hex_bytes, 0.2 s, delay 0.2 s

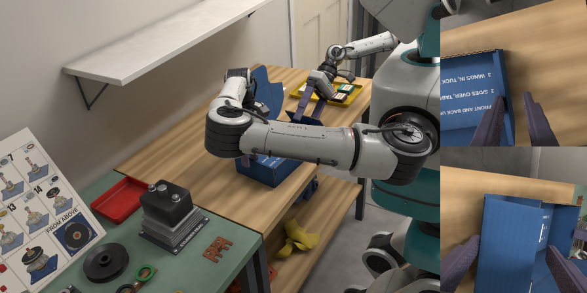R 180 696 1112, -53 63 -56, -43 -78 -46, 96. L -13 674 913, 0 100 1, -69 1 -73, 28. Base. Camera 761, -8 56 83, 99 15 0

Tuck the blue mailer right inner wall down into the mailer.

8088908118927FD809406800800800800800800C61800800800
